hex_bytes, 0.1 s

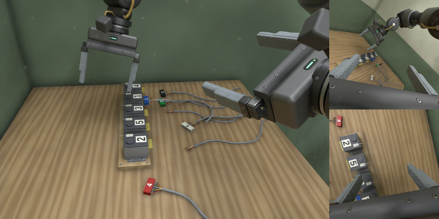R -134 285 557, -19 94 -30, -97 -22 -6, 103. L 112 142 345, -54 17 83, 71 -44 55, 110. Base. Camera 428, 1 54 84, 100 -3 0

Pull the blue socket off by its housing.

7C97AF7E47D57D98D119A800800800800800800000800800800
